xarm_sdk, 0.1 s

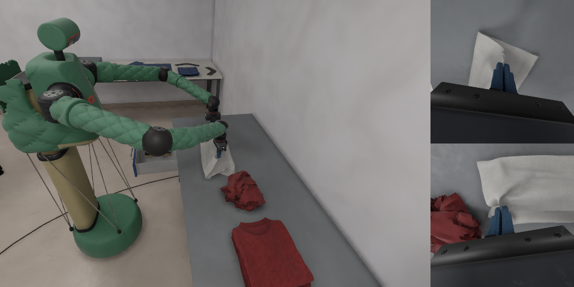R 870 -240 941, -1 0 -100, -12 99 1, 2. L 898 101 945, 0 0 -100, 100 0 0, 2. Base. Camera 569 -1282 1814, 21 79 -58, 98 -21 5
right.set_servo_cartesian([870.1, -239.9, 941.2, 179.7, -0.3, -173.0])
right.set_gripper_position(17)
left.set_servo_cartesian([898.4, 101.1, 944.6, -179.7, 0.0, 90.1])
left.set_gripper_position(14)
base.move(0.0, 0.0, 0.0)

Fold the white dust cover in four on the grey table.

right.set_servo_cartesian([893.8, -242.1, 919.1, 179.9, 0.3, -174.5])
right.set_gripper_position(26)
left.set_servo_cartesian([927.5, 99.5, 921.7, -180.1, 0.0, 90.1])
left.set_gripper_position(0)
